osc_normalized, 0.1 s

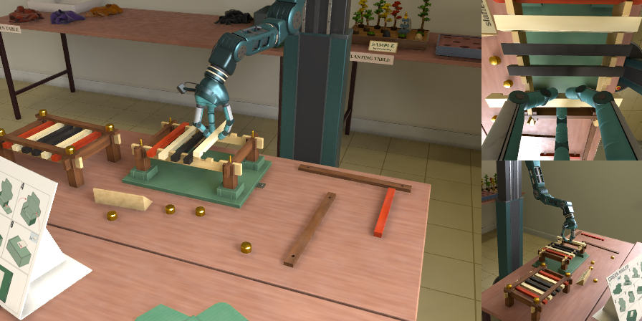R 520 -139 892, 0 0 -100, -87 50 0, 20, tips 0 -16 150, 14 8 150, -20 11 153. Base. Camera 1645 386 1466, -82 -32 -47, -36 93 0

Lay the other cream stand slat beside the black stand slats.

[0.000, 0.000, 0.000, 0.000, 0.000, 0.000, 0.93, 0.000, 0.000, 0.000, 0.000, 0.000, 0.000, 0.000, 0.000, 0.000, -0.038, 0.000, 0.000]
